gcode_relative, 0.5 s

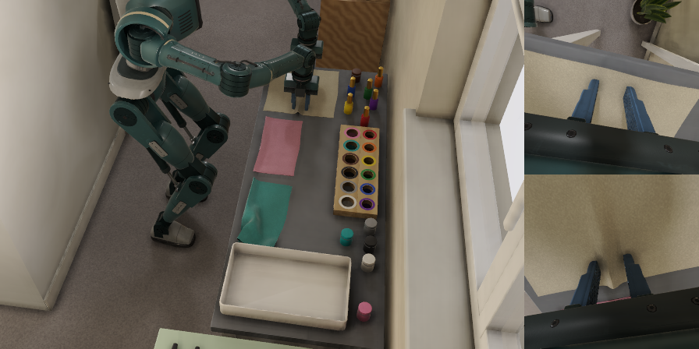R 511 -93 13, 0 1 -100, 100 0 0, 32. L 507 99 14, 0 1 -100, 100 1 0, 34. Base. Camera 629 -1644 1399, -11 66 -75, 99 16 0

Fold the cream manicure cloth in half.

T1 G91 G1 X-0.3 Y-0.2 Z0.0 A-0.2 B0.0 C0.0 S8.9
T2 G91 G1 X0.6 Y0.1 Z1.0 A-0.1 B-0.1 C-0.1 S17.0
